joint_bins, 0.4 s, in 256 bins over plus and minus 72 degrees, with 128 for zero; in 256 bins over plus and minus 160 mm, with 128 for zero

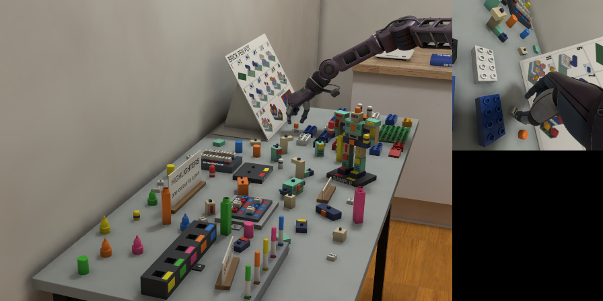R joints 74 73 -107 61 115 -21 -39, 493 -548 824, 4 -22 -97, 99 17 0, 18, tips 13 18 105, 12 61 106, 5 37 62, -9 33 56, -18 33 50. Torso joints 657. Base. Camera 1082 1559 1519, -16 -93 -35, -99 16 1

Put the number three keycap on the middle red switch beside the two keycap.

127 128 127 129 124 132 128 55 128 128 128 128 128 128 128 128 128 128 128 128 128 128 128 128 128 128 128
